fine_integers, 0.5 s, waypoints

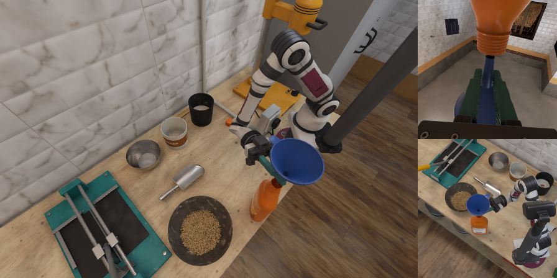R 197 291 303, -37 89 27, -92 -38 0, 17. Camera 398 493 749, -1 -58 -81, -100 0 2
19702,29106,30349,-12430,8317,16467,1741

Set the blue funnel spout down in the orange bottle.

19708,29102,27149,-12465,8291,16489,1251
